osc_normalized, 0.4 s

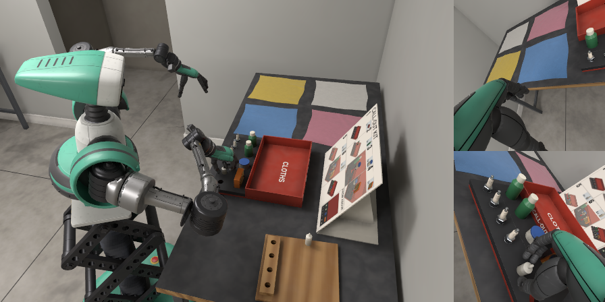R 438 -17 47, 2 2 -100, 100 7 2, 30, tips 15 24 124, 24 69 126, 6 69 125, -10 41 64, -22 39 59. L 420 357 190, 0 0 -100, -100 1 0, 96, tips 15 12 123, 21 -106 124, 4 -106 125, -13 -107 122, -28 -104 102. Base. Camera 174 -1024 975, 21 75 -63, 95 -31 -5

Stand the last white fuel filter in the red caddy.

[-0.006, -0.001, 0.136, 0.000, 0.000, 0.000, 0.37, 0.000, 0.000, 0.000, 0.000, 0.000, 0.000, 0.000, 0.000, 0.000, 0.000, 0.000, 0.011, 0.000, 0.000, 0.000, 0.000, 0.000, 0.000, 0.000, 0.000, 0.000, -1.00, 0.000, 0.000, 0.000, 0.000, 0.000, 0.000, 0.000, 0.000, 0.000, 0.000, 0.000, 0.000, 0.000, 0.000, 0.000, 0.000, 0.000, 0.000]
